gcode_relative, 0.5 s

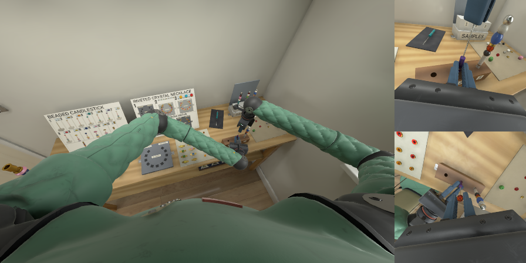R 598 -299 171, 0 0 -100, 79 -61 0, 15. L 590 -297 71, 92 -20 -33, -21 -98 0, 9. Base. Camera 134 -10 847, 56 -2 -83, -4 -100 0

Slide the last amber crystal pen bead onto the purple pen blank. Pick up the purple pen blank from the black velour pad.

T1 G91 G1 X0.3 Y0.0 Z-39.1 A0.0 B0.0 C0.0 S10.7
T2 G91 G1 X0.0 Y0.0 Z0.0 A0.0 B0.0 C0.0 S0.5
